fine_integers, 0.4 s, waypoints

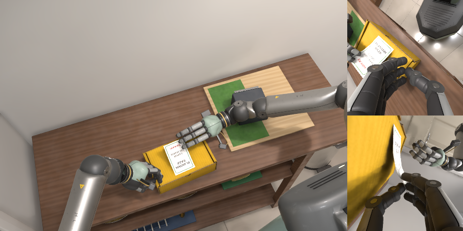R 556 12 126, 12 99 -10, -43 15 89, 0, tips 0 -8 144, 23 2 145, 0 7 147, -23 3 145. L 492 175 124, -8 -50 -86, -39 81 -44, 0, tips 0 8 145, 23 -5 146, 0 -7 148, -23 -3 146. Base. Camera 70 283 1226, 46 -23 -86, -54 -84 -6
55644,1246,12624,-3476,20535,18005,0,0,-764,14415,2303,219,14511,0,727,14682,-2303,283,14489,49218,17450,12358,5404,-28197,7343,0,0,774,14459,2303,-511,14571,0,-660,14752,-2303,-274,14591,0,0,0

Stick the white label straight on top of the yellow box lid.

55615,1175,12631,-3262,20413,17923,94,0,-533,14305,2303,35,14329,0,265,14509,-2303,298,14489,47364,10597,13097,5397,-28202,7319,0,0,454,14321,2303,-508,14648,0,-306,14589,-2303,-263,14584,3,44,-2
